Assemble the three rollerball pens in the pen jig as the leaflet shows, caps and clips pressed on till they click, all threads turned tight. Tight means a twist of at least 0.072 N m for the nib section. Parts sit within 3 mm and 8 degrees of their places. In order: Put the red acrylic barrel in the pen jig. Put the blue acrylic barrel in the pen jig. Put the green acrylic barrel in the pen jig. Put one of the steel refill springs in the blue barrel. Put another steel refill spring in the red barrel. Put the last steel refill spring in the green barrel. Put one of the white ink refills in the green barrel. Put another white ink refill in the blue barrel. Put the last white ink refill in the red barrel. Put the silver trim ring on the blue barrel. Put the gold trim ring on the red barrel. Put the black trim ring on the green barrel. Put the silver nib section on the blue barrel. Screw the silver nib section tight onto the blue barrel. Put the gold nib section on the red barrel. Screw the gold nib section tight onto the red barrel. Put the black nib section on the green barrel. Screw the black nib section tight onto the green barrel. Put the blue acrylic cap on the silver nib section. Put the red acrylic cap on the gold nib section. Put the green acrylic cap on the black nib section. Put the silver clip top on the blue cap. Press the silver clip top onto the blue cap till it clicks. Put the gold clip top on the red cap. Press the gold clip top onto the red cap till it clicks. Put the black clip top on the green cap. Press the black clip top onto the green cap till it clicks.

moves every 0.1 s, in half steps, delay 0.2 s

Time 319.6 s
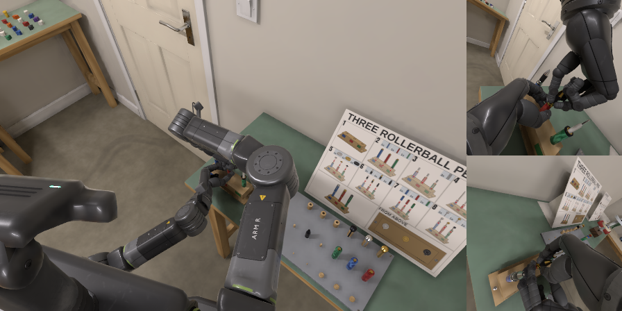C552 R483692395500600500599500490000t507538623i524550624m507556626r490540559l479540553e509628341 L483701395580531552554500416008t515464624i525443625m506440625r490458556l478458552e390711318

Rt510520492i498493497m499486493l500501499 Lt505473489i496515494m499516493r500499499l500500499
R499498496500502500500t500510497i499497499m500493497 Lt503486495i497508497m499508496r500499500
R498498497500504500500t492496501i500501501m501500500r501499500l500500501 Lt500499500i500499500m499500500r500501500l500500501
R497498495500504500500t492492502i501503500m501502500 Lt500501500m499499500r500501500l500500501
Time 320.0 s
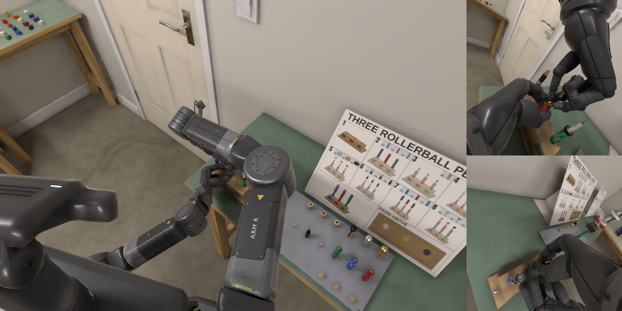C552 R483692395500600500599500487000t522541623i523550624m505556626r490541557l478541552e508628341 L483701394580531551554500416008t515464624i525443625m507440625r490458556l478458551e390711318

R497498495500506500500t491492501i501504500m500502500 Lt500501500i501498500m500498500
R497490495t492495500i500504500m500502499e494488502 Lt500501500i500498500m501498500
R498474497t495497500i500504501m500502500e493468500 Lt500501500i500497500m500497500
R499454498t499492500i500512500m500507499r500499502l500500502e496456498 Lt500507500i500491500m500492500r500501502l501501502
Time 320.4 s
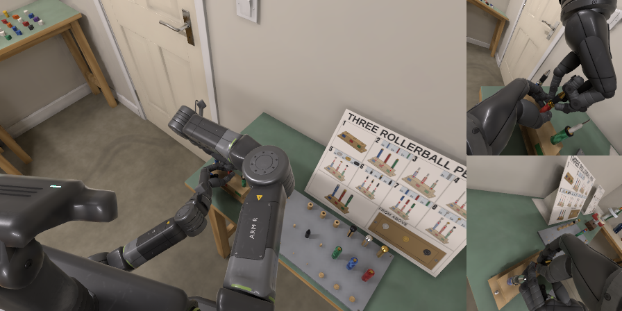C552 R483692395500600500599500483005t517536624i524553624m506559626r491540557l478541552e508629341 L482701394580531552554500416013t515468624i525442625m506439626r490458556l477458552e390711318

R499436498t501493501i501514500m500507500r499501505e492442496 Lt500509499i499491500r500501506l501501503
R502436496500490500500i500511500r499501505l501497503e504438488 L495498493t500507500r500501505l501503504
R507438493500478500500t502498500i499504500r500500504l501498503 L485496489t500503500l501501504
R516456484500468500500i499499501r500500502l501499503 L475498478r500500502l500500503
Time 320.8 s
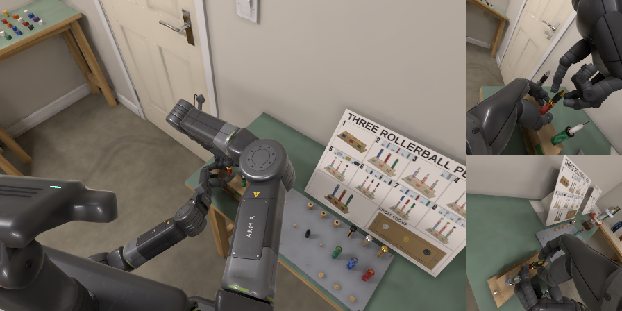C552 R483685395500600500598500482020t513529624i524564625m506565625r491540559l478541554e507622341 L482701395579531552555500416026t515473624i525434625m506432626r490459558l478459553e390711318

R523470477500462500500r500500502l500500502 L471498472t501499500r500500502l500499503
R531486471500458500500i500499500r500500502l500500502 L487496460r500500502l500500502
R535500466500458500500r500500502 L518496449r500500502
R540508463500458500500r500500502 L549494447r500500502e537502480
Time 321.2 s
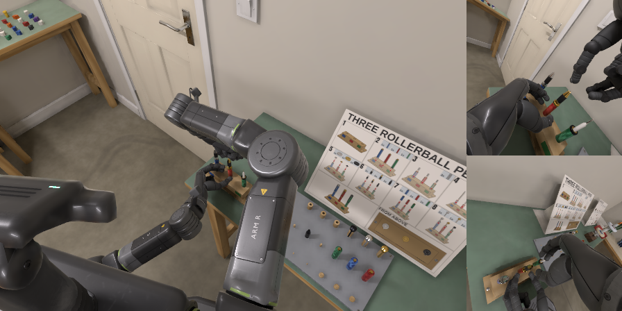C552 R485676392500600500600500500025t515527624i524567626m506567626r490540564l479539557e513612337 L478701391580531552555500416031t515476624i524431625m506430626r490460563l478460558e387712315

R542512462500458500500l500501501 L562494460r500500502l501500501e543494507
R542510462500458500500 L559494479e535488537
R537512462498458501500 L546496500e527484550
R537512462498458501500 L532498512e518482551
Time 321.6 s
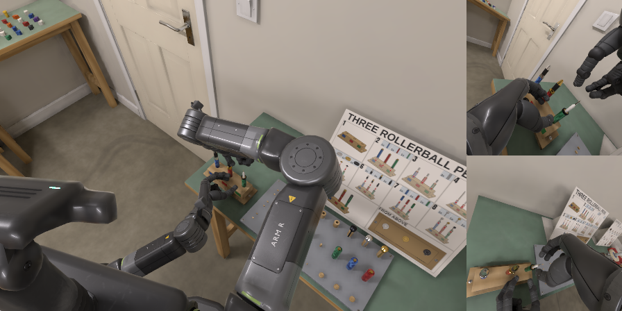C552 R493677386500600501596500528025t515527624i523567625m506567626r490540566l479539559e527610330 L485701383580531552555500416030t515476624i524431625m506430626r490460565l478461559e391713312

R537510462500460500500 L522498514500502500500e513484540
R539510461502460499500 L514498510e508490526
R537510462500458500500 L505498504e503496512
R537510462499458498500 Le502498506
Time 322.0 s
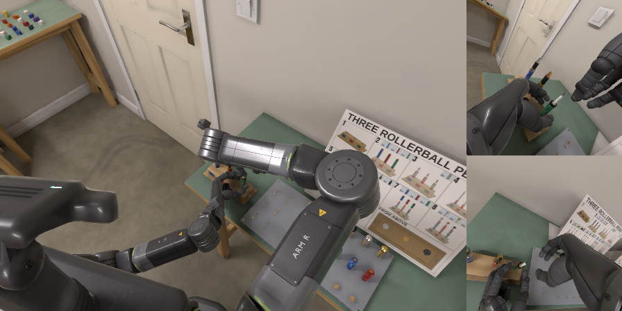C552 R501680379500600500584500554025t515527624i523567625m506567626r490540566l479539559e540609320 L493700384580531552555500416030t515476624i524431625m506430626r490460566l479461560e396709320

R537510462500458500500
R537510462500460500500
R537512462500460500500
R537510462500458500500
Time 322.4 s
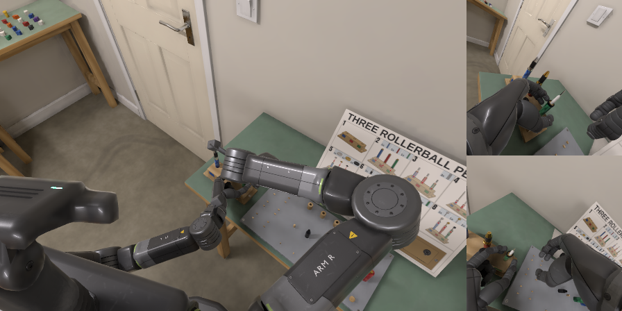C552 R508682372500600500566500575025t515527624i523567625m506567626r490540566l479539559e552611307 L494700384580531551554500416030t515476624i524431625m506430626r490460566l479461560e396709322

R537512462500458500500
R537510462500458500500
R537512462500460500500
R539512461500458500500
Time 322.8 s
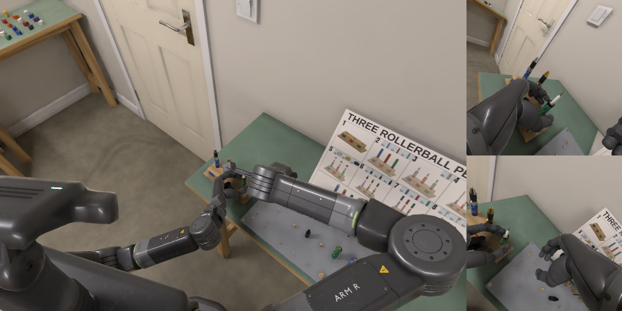C552 R516685365500600500543500590025t515527624i523567625m506567626r490540566l479539559e562615291 L494700384580531551554500416030t515476624i524431625m506430626r490460566l479461560e396709322

R538510464500458500500
R537510462500458500500
R538510464500458500500
R538512464500458500500
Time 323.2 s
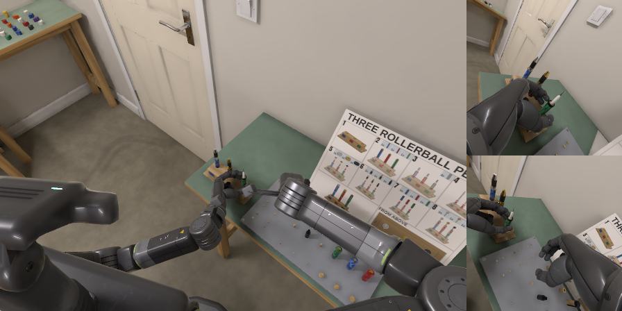C552 R524688358500600500516500599025t515527624i523567625m506567626r490540566l479539559e568621274 L494700384580531551554500416030t515476624i524431625m506430626r490460566l479461560e396709322

R540512463500458500500
R537512462500458500500
R537514465500458500500
R533522470500458500500
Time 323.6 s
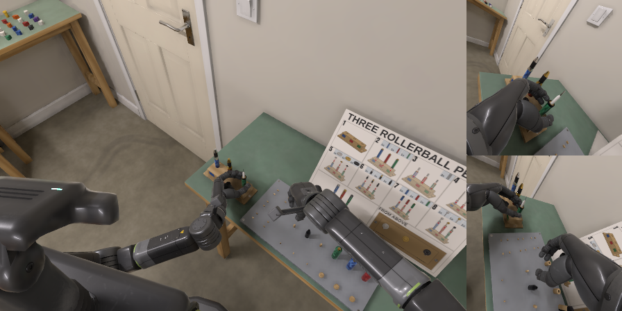C552 R531690351500600500489500599025t515527624i523567625m506567626r490540566l479539559e569626258 L494700384580531551554500416030t515476624i524431625m506430626r490460566l479461560e396709322

R526532475500458500500
R521542481501462497500
R511548488501470497500
R504550495500482500500
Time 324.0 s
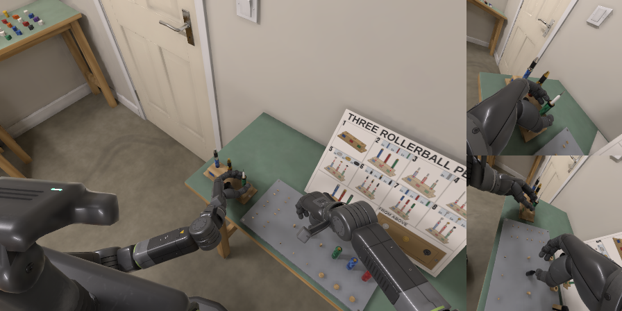C552 R538695345499600500462500593025t515527624i523567625m506567626r490540566l479539559e569631250 L493700384580531551554500416030t515476624i524431625m506430626r490460566l479461560e396709322

R499550498500492500500
R498544501e499512513
R497536499
R497522499
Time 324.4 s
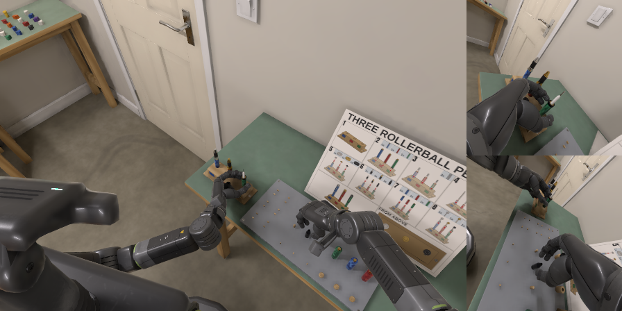C552 R540704343500600500449500586025t515527624i523567625m506567626r490540566l479539559e569631252 L493700384580531551554500416030t515476624i524431625m506430626r490460566l479461560e396709322

R499510498
R498500501
hold
hold
